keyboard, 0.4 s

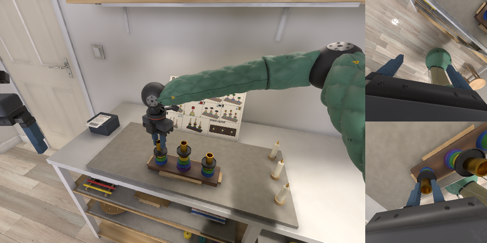R -90 448 517, 0 100 0, 82 0 -58, 26. L -374 258 283, 0 100 0, 100 0 4, 110. Camera 584, 0 55 83, 100 0 0

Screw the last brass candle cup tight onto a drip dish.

R> f5 x26
